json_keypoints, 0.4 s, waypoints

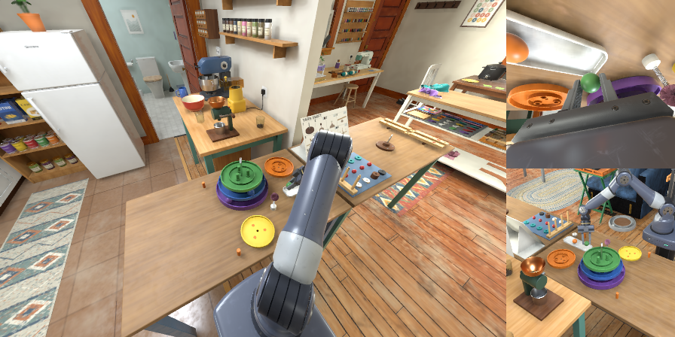R 458 -376 59, 39 32 -87, -64 77 0, 34. Base. Head -30 42. Camera 13 110 749, 65 -37 -67, -49 -87 0
{"arm": {"points": [411.9, -414.2, 162.4, 475.7, -396.8, 58.6, 441.0, -354.9, 58.6]}, "base": [0.0, 0.0, 0.000], "head": [-0.516, 0.734]}

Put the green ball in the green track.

{"arm": {"points": [485.9, -334.2, 245.9, 541.5, -301.7, 141.6, 502.4, -271.3, 142.0]}}
